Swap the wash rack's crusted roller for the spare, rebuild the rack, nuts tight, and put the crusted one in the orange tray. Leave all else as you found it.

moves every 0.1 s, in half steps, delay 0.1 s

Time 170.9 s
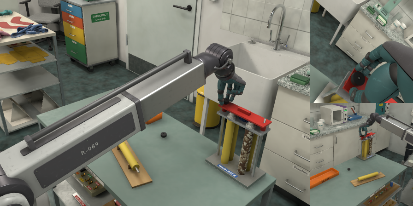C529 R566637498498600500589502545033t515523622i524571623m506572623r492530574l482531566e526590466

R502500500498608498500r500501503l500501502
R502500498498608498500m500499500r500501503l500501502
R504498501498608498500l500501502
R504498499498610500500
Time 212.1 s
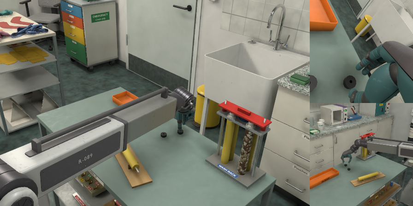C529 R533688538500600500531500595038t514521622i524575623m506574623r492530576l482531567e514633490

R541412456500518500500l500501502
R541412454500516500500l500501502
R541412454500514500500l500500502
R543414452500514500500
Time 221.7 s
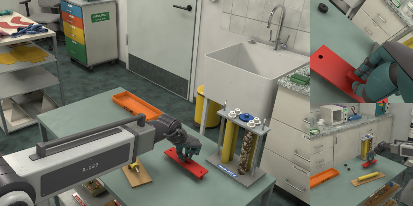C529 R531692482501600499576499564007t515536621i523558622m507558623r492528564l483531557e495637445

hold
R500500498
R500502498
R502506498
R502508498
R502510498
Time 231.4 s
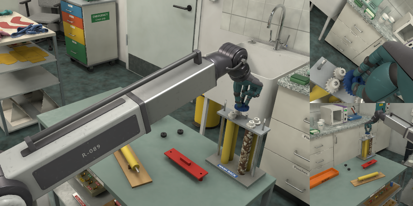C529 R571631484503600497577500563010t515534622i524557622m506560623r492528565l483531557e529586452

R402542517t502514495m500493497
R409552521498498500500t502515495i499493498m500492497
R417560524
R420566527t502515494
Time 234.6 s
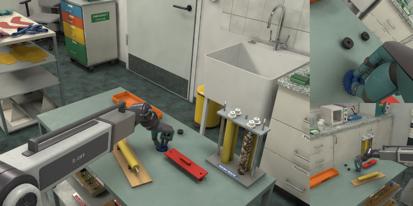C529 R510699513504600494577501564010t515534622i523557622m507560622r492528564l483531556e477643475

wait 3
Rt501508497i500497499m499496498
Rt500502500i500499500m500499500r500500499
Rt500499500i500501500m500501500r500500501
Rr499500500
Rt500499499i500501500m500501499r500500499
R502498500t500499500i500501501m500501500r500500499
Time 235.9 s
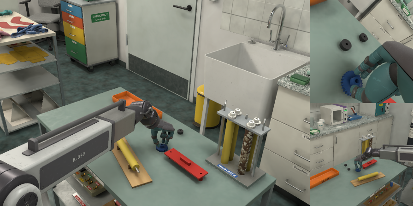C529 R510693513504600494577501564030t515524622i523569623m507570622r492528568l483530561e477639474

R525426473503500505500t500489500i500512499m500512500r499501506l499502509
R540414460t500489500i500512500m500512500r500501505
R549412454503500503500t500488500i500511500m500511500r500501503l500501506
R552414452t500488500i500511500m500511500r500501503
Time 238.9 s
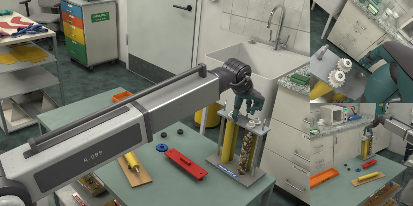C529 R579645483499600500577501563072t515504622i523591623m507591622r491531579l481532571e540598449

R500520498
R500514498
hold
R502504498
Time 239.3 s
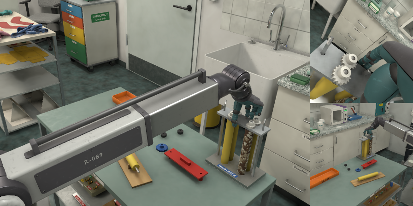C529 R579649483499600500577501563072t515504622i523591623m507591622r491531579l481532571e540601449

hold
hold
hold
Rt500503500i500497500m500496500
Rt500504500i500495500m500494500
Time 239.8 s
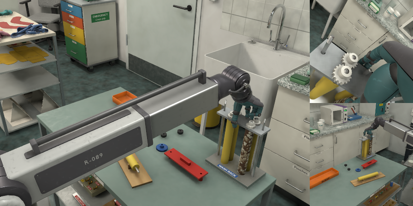C529 R579649483499600500577501563071t515505622i523590623m507590622r491531579l481532571e540601449

Rt500504500i500494500
R500500498500498500500t500503500i500493500m500495500
Rt500503500i500493500m500495500
R502498498500500500500t500503500i500493500m500495500
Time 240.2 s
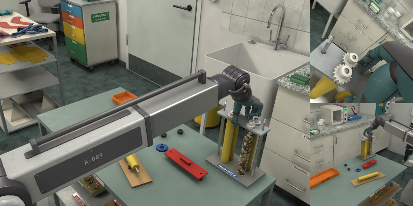C529 R579649483499600500577501564058t515510622i523582623m507583622r491531579l481532571e540601449

Rt500503500i500499500m500495500
R500500498t500503500m500501500
Ri500497500m500499500r500500499l501500500
Rt501510499i500491500m499494499r500499496l501499498
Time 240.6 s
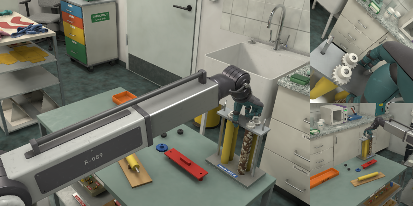C529 R579649483499600500577501564055t515512622i524582623m507582623r491531578l482532570e540601449

Rt501517497i499487499m499489498l502499496
Rt501518497i499487499m499489498r501499496
R500498498t501519497i499486499m500488498r501499496l502500496
R500494498r500499496l502500496
R500490498r500499496
R500476498t501520496r500499496l501499496
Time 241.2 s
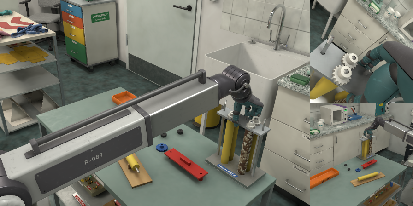C529 R580649483499600500577501564053t515513622i524580623m507581623r492530573l483531564e540601449

R500462498
R501454496r500499496l500499496
R501454496r500499496
R502456498
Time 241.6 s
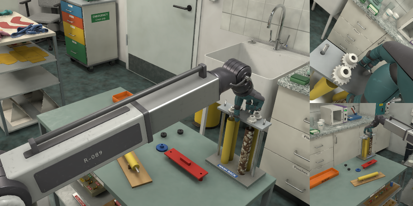C529 R580641483499600500577501564053t515513622i524581623m507581623r492529569l483530560e541593449

R500458498r500500496l501501498
R500470498
R502480498
R502490498
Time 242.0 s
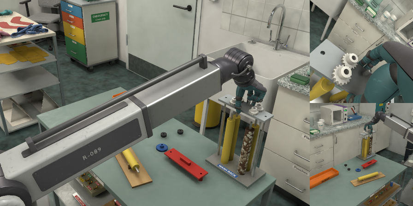C529 R579634483499600500577501564053t515513622i524580623m507581623r492528565l484531557e541588449

Rr499501497
hold
hold
R501488496498500500500
R492480492497500497500
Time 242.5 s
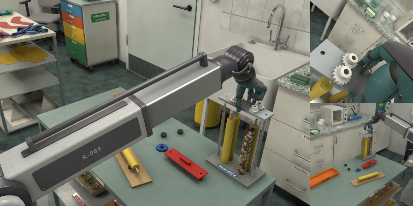C529 R580633483499600500577501564053t515513622i524580623m507581623r492529564l483531556e541587449

R460488477493500496500
R428504463491500494500
R413526478493500494500
R410546507495500497500
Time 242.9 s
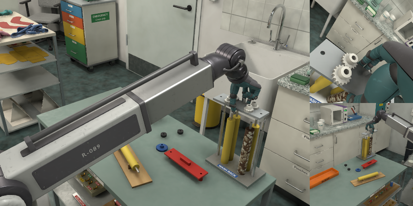C529 R567634478503600494577501564053t515513622i524580623m507581623r492529564l483531556e526588446

R415558532
R422564548
R434566557
R441568561498500502500
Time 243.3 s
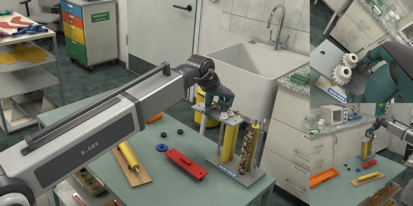C529 R551645486504600492577502563053t515513622i524580623m507581623r492529564l483531556e511600454

R451572565
R457578564
R468586560
R478590554
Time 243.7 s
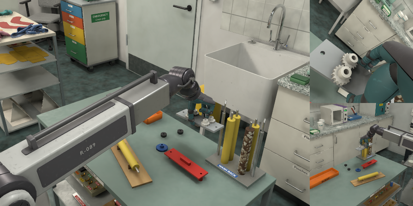C529 R541662500504600491577503563053t515513622i524580623m507581623r492529564l483531556e504614467

R488596543
R499604531500500498500
R513606515
R520600500
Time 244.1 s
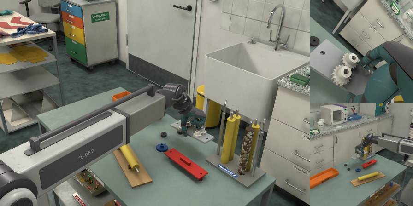C529 R540687509504599491577503563053t515513622i524580623m507581623r492529564l483531556e503633474

R520576492t502520496l500500501
R516546491
R510524494
R507512495
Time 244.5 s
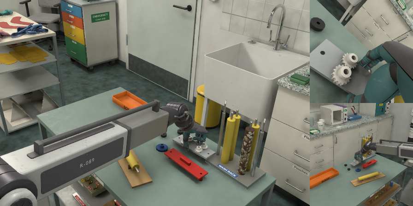C529 R543699507504599491577502563053t516513622i524580623m507581623r492529564l483531556e506643473

R505504497
hold
hold
hold
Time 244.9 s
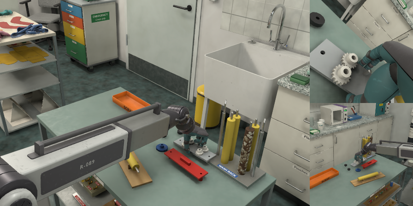C529 R543700507504599491577502563053t516513622i524580623m507581623r492529564l483531556e506644473

hold
R500500498
R500504498
R502508498
R502510498
R502510498
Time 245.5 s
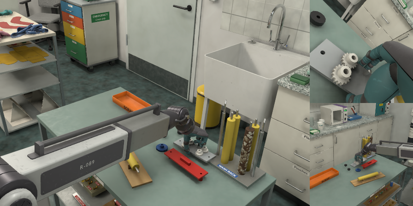C529 R543701507504599491577502563053t516513622i524580623m507581623r492529564l483531556e506645473

R502498498
hold
hold
hold
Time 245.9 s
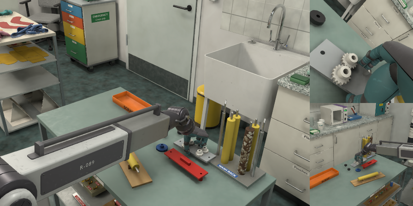C529 R544701507504599491577502563053t516513622i524580623m507580623r492529564l483531556e507645473

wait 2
R500500500t501515498i499490500m500492499r500500499
Rt500505500i500497500m500497500l501500500
Rt500499500i500501500m500501500r499500500l499500500
Rr499500500l499500500
Ri500501500m500501500r500500499l500500501
R502498498t500499500i500501500m500501500r501500500l501500500
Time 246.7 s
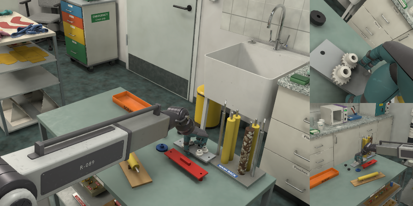C529 R543701507504599491577502563056t516511622i524582623m507582623r491529564l482531556e506645473

R502492498t500497500i500503500m500503500
R502482498t500493500i500507500m500507500r500500503l500500502
R500470498t500492500i500508500m500508500l501499506
R500462498t500496500r499501509l500500510
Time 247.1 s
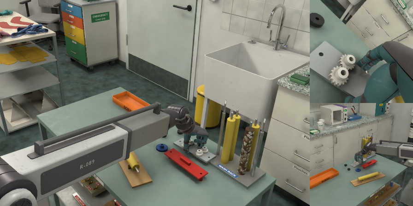C529 R543697507505600491577502563069t515505623i524589623m507588623r492529566l482531558e506642473

R500468498l500501510
R502478498r500501504l500502508
Rr500501503l500502505
Rr500501503
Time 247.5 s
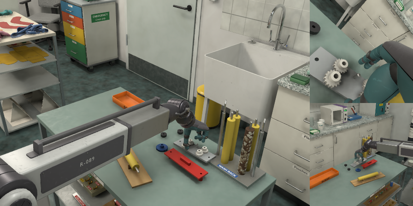C529 R543692507504600491577502563072t515504622i524591623m507591623r492530575l482532568e506638473

hold
Rr500501502l500500502
R502498498500498500500t500502499i500498500m499498500
R501496496499492496500t500505500i500495501m499495500
R500492490497486487500t500508500i500492501m500492500
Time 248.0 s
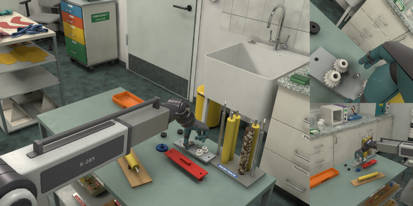C529 R543692507506599491576502565068t515506622i524589623m506589623r492532578l481532570e506638472

R503478470495476476500t500510500i500490500m500490500
R508462446495466468500t500509500i500491500m500495500
R516452428495460466500t499507500m500495500
R523448417493462466500i500500499m500496500
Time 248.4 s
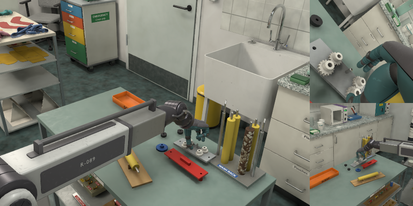C529 R545686499525596490561492579049t516515622i524579623m506581623r492532578l481532570e501635459

R527448414493464466500t500498500i500499500
R533450415493462466500t500499500
R541454417493460466500t500497499
R548460421492460463500t500505499i499496500m500496499r500499498l501500499
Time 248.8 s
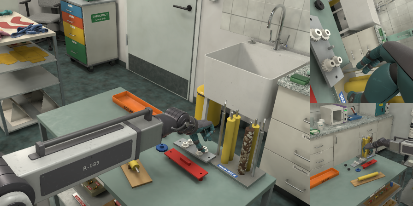C529 R551675481551586497533484593046t515516622i524577623m506577623r492532578l481532570e502631437

R552472432492460461500t500501500i499500500m500500499r500499500l501500500
R551482444492460463500t500501500i500499500m500499500
R550492460492458463500i500502500m500502501
R549500472492458461500
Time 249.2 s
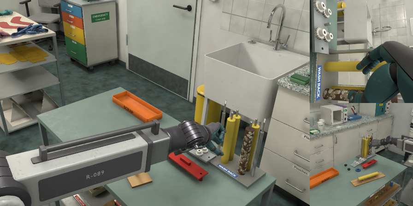C529 R562668468571570511500485599043t515518622i523576623m506576623r492531578l482532570e509632422

R543506483492458461500t500501500m500501500
R535510491494458464500
R529512498495466468500
R524512503495476476500
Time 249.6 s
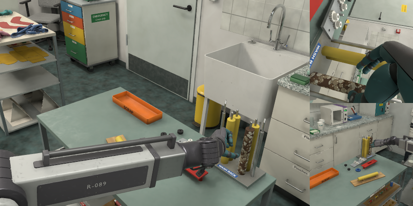C529 R570669466581550531467495594044t515518622i523577623m506577623r492531578l482532570e520638415

R517510506497486487500
R513506505
hold
R504502501
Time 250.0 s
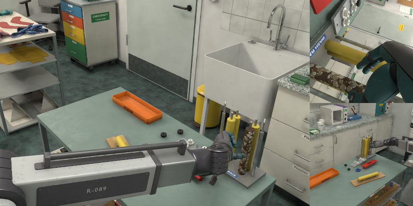C529 R573670467582544537458500591044t515518622i523577623m506577623r492531578l482532570e523640415

hold
hold
hold
R509502504
R519506508
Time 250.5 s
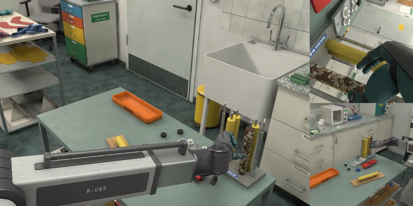C529 R574671468582544537459500591044t515518622i523577623m506577623r492531578l482532570e524640415

R526512512
R529516515
R529516515502498500500
R526514512
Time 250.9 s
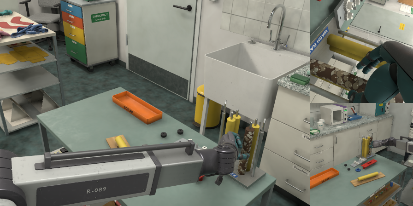C529 R580674471582544538458500591044t515518622i523577623m506577623r492531578l482532570e530643418

R519510506500500500500
R511506505
hold
hold
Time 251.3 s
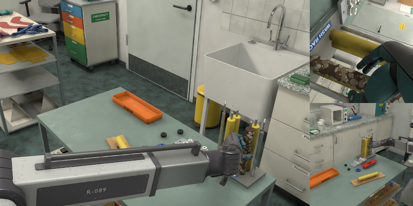C529 R582675472582544538458500591044t515518622i523577623m506577623r492531578l482532570e533645419

hold
Rt500503500i500495500m500497500
Rt500505500i500494500m500495500
Ri500493500m500495500
Rt500504500i500493500m500495500
Rt500503500i500493500m500495500
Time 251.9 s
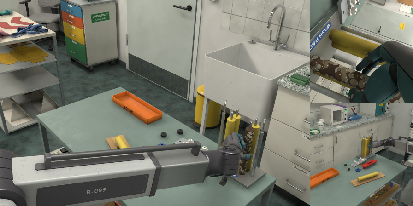C529 R582675472582544538458500591032t515523622i523570623m506572623r492531578l482532570e533645419

Rt500503500i500493499m500495500
Rt500504500i500494499m500495500
R502500498t500499500i500498500m500495500
Rm500495500
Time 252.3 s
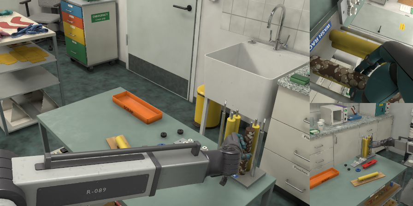C529 R582675472582544538458500591027t515524622i524566623m506566623r492531578l482532570e533645419

Rt500503500m500499500
Rt501512498i499495499m500498499r500500498l500500499
Rt501520494i499492498m500495497r500499496l501499497
Rt502522493i499489497m500491496l502499496
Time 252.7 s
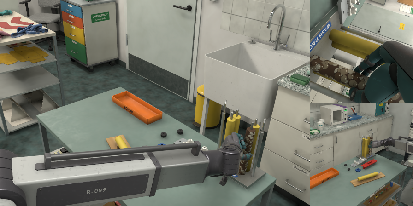C529 R582675472582544538458500591025t515525622i524565623m506565623r492531578l482532570e533645419

R502494498t502520493i499488497m499490496r500499496l502500496
R500488498i498486497m499489496r500499496l502500496
R500480498r500499496l501499496
R500474498t501520494r500499496l501499496
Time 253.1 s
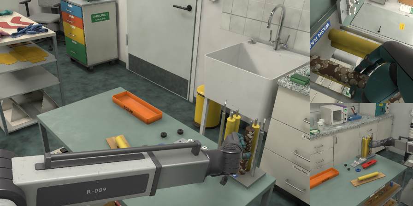C529 R582674472581544538458499591024t516526622i524565623m506565623r492530573l484531564e532643419

R494472492i498487497r500499496l500499496
R487476487t501521493r500499496
R487484487r500499496l500500498
R490492490r500499496l500501498
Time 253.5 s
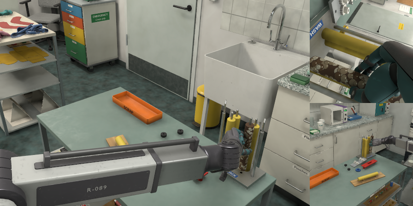C529 R580669470581544538458500591024t515526622i524565623m506564623r492528569l483530560e530639417

hold
hold
Rr500501498l500501499
hold
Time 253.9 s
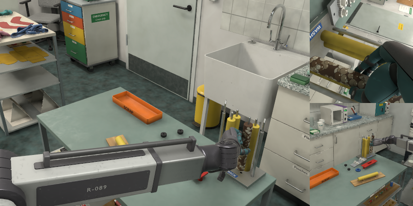C529 R579668469582544538458500591024t515526622i524565623m506564623r492528566l483531557e529638417

hold
R494496492r500501498l501500500
R485492486502502502500
R467486484505508515500
R450484493508516530500
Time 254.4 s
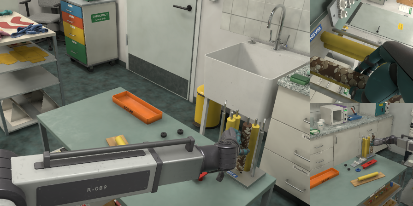C529 R577667468581545537459498591024t515526622i524565623m506564623r492529564l483531556e525637415

R432486522510520539500
R422490554511522541500
R420496574510522539500
R424500581509518535500
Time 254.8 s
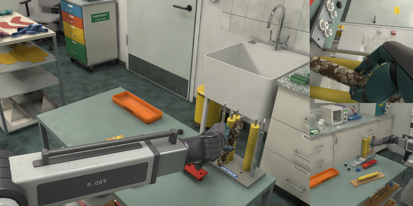C529 R562666475571564530476482595024t515526622i524565623m506564623r492529564l483531556e512632424

R427504586508516530500
R431504587508514526500
R433506590508514526500
R435508590506512526500
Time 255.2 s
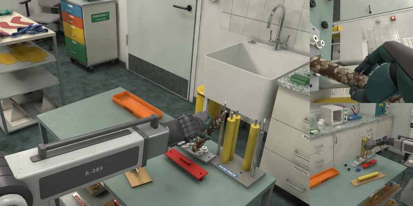C529 R546667494559577526493473596024t515526622i524565623m506564623r492529564l483531556e501631440

R437508590507512524500
R437508590507512522500
R437508590507512522500
R437508590507510522500
